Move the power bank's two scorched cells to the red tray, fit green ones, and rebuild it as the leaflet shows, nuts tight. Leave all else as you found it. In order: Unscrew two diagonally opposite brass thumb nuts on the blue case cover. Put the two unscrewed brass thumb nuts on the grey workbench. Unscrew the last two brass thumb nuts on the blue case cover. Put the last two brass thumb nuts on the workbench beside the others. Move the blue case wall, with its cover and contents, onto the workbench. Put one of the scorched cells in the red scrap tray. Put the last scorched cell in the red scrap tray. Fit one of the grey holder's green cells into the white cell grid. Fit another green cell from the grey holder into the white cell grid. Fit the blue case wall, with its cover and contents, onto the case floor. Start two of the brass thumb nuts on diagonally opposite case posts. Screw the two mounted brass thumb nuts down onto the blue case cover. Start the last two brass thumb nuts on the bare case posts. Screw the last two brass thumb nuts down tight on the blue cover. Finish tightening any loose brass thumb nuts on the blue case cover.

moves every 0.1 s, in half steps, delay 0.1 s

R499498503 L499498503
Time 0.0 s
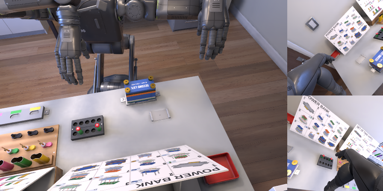C554 R445609357500600500494500400096t515488623i521606624m504606625r487607622l472604602e367567383 L544597370500600500506500600096t515512623i521394624m504394625r487393622l472396602e569606439

Lm500502500
Li498500500m500519499r500511501l500502501
L496496501i496500500m500544485r500542494l502524507
Li495500500m502554462r502563467l506554496
Lm502539457r503549448l507560468
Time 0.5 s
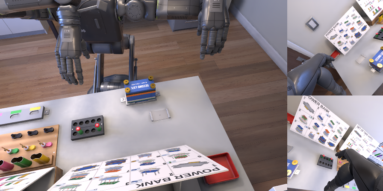C554 R445609357500600500494500400096t515488623i521606624m504606625r487607622l472604602e367567383 L544597370500600500506500600085t515512623i518395624m504429616r487425619l473412608e569606439

Li498500500m502516470l505537455
Ll501510466
Lm500501494l500500486
Lm500500496r500500498l500498495
Rm500498500 Lm500500497r500499496l500499497
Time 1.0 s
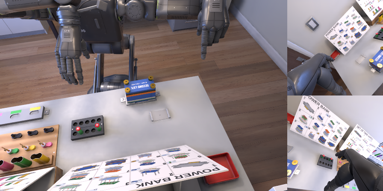C554 R445609357500600500494500400096t515488623i521606624m504606625r487607622l472604602e367567383 L544597370500600500506500600072t515512623i515395624m506456576r490460570l478462562e569606439

Ri498500500m500481499r500489501l500498501
Ri496500500m500456485r500458494l502476507 Lr500500498
Ri495500500m502446462r502437467l506446496
Rm502460457r503451448l507440468
Ri498500500m502484470l505463455
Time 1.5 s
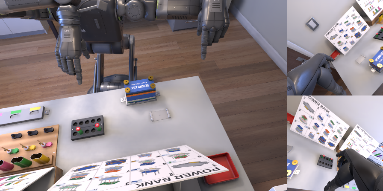C554 R445609357500600500494500400076t515488623i517605624m505552598r489549601l476561605e367567383 L544597370500600500506500600072t515512623i515394624m506456574r490460567l478461560e569606439

Rl501490466
Rm500499494
Ri500499500m500500496r500501495l500501494
R496494501t500506501i500494501 L499494503t500494502i500505502
R496488501t500511501i500489501 L499488503t500489502i500511502
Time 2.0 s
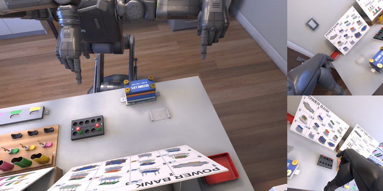C554 R445609357500600500494500400071t515488623i515604624m506544575r490540568l478539561e367567383 L544597370500600500506500600072t515512623i515395624m506456574r490460567l478461560e569606439

R497488503t500512501i500486501r500500499 L497486503t500489501i500511501
Rt500513500i500486500 Lt500489500i500512500
R499498503t500512500i500487500 Lt500491499i500510499
Rt500513500i500487500 L498498501t500490500i500511500
R498498501t500513500i500488500 Lt500489500i500512500
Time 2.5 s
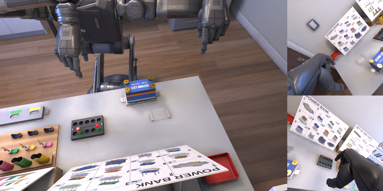C554 R445607357500600500494500400040t515508624i515582625m506544575r490540566l479539560e367566383 L544595370500600500506500600045t515495624i515414625m506456574r490460567l478461560e569605439

Rt500511500i500488500 Lt500489500i500512500
Rt500509500i500495500 L497496503t500490500i500512500
R495496504t500507500i500496500 L495494504t500491500i500505500
Rt501512498i501485497m500500498r500500499l500501499 Lt500492500i500504500
Rt500501500i499498500m500500499r499500500l501500500 Lt501487497i502515496m500500499r500500498l501500499
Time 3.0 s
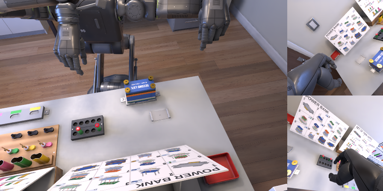C554 R445607358500600500494500400018t515523624i516570625m506544574r490540566l479539560e367566383 L544595370500600500506500600021t515479625i516429625m506456574r490460567l478461560e569604439

Rt500506499i500495499r499500500 Lt500499500i500502500m501500500r500500499l501500500
Rt499497501i499507501m500500501r500500501 Lt500494499i500505499m500500499l500500499
Lt499503501i498494502m500500501l500500501 B500501501
Li499496501l500500501 B499508507
Ll501500500 B497520518
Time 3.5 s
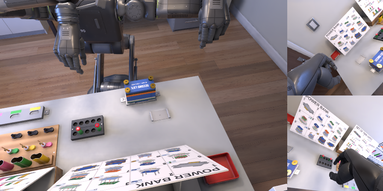C554 R445607358500600500494500400015t515526624i515568625m506544574r490540567l479539560e367566383 L544595370500600500505500600012t515473624i515434625m506456574r490460566l479461560e569604440

B494532529
Lt500501500 B492542538
B491548544
L501498504 B491551547
B491549545
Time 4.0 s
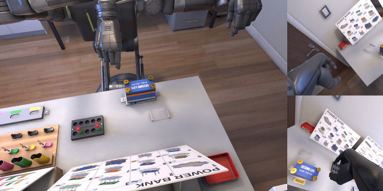C554 R480607363500600500507500400016t515525625i515569625m506544574r490540567l479539560e394566379 L576595388500600500493500600016t515475624i515432626m506456575r490460566l479461560e589605457

B492542539
B493534531
B496522520
B499509508
hold
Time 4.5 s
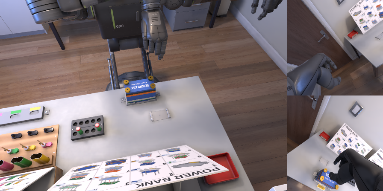C554 R510607373499600500519500402016t515525625i515569625m506544574r490540567l479539560e426566378 L603595409499600500481500598016t515475624i515432626m506456575r490460566l479461560e609604481

hold
R500498500
hold
hold
hold
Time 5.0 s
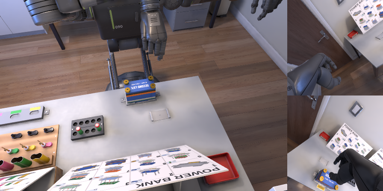C554 R509607372500600500519500402016t515525625i515569625m506544574r490540567l479539560e427566378 L602595408500600500481500598016t515475624i515432626m506456575r490460566l479461560e609604481

hold
hold
hold
hold
hold
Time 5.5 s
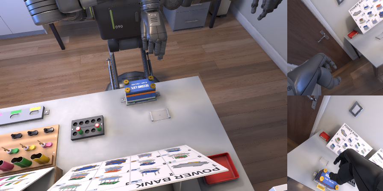C554 R509607372500600500519500402016t515525625i515569625m506544574r490540567l479539560e427566378 L602595408500600500481500598016t515475624i515432626m506456575r490460566l479461560e609604481

R497500503504502499500
R494504507507504497500
R494508511512506493500
R494512517518508491500e490506496
R492514523523512488500e485506495
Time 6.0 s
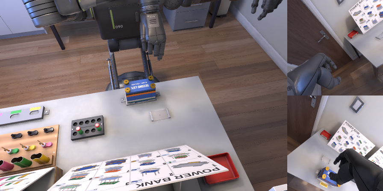C554 R509609374503600507515506401016t515525625i515569625m506544574r490540567l479539560e426567377 L602595408500600500481500598016t515475624i515432626m506456575r490460566l479461560e609604481

R491514525530516488500e484510493
R489516532537520485500e483518490
R489518537543524485500e478522487
R489514541548526485500e475526486
R489510548552528485500e471526488
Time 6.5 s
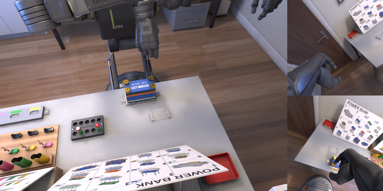C554 R507613383519591536501536407016t515525625i515569625m506544574r490540567l479539560e421571375 L602595408500600500481500598016t515475624i515432626m506456575r490460566l479461560e609604482

R489506552557532486500e470528489
R490496556562534488500e471532488
R492486559566536488500e470532489
R494476561572536491500e468530491
R498464559576534491500e471532492
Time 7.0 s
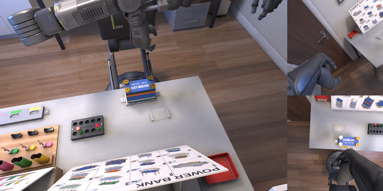C554 R506612398545558568484580443016t515525625i515569625m506544574r490540567l479539560e412578372 L602595408500600500481500598016t515475624i515432626m506456575r490460566l479461560e609604481

R505450554581532491500e469532493
R510436548584532490500e472532494
R517422536585532487500e474532495
R522406522587530485500e477530496
R527398502587532485500e481528497
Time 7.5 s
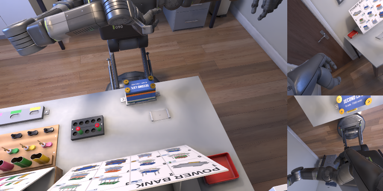C554 R511594410570498572485597517016t515525625i515569625m506544574r490540567l479539560e404586371 L602595408500600500481500598016t515475624i515432626m506456575r490460566l479461560e609604481

R531396475588534484500e486526497
R531400449587538485500e484526498
R531406423588542488500e488524498
R527420401587546491500e487522499
R522444383583548497500e483520500
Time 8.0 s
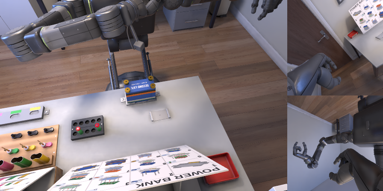C554 R520567397584450521513556582016t515525625i515569625m506544574r490540567l479539560e400592370 L602595408500600500481500598016t515475624i515432626m506456575r490460566l479461560e609604481

R514468367583550503500e486516502
R505492362582552510500e482514503
R494518362580552515500e480512504
R484542369575550521500e476510505
R474564381574546528500
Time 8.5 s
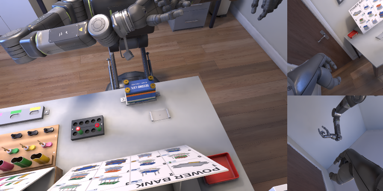C554 R522564359580468449552493585016t515525625i515569625m506544574r490540567l479539560e395595371 L602595408500600500481500598016t515475624i515432626m506456575r490460566l479461560e609604481

R463582398572542534500e477504507
R454592424568538535500e477504507
R446600446568532540500e480500508
R441598470563526539500e478498509
R436598491559520541500e476498510
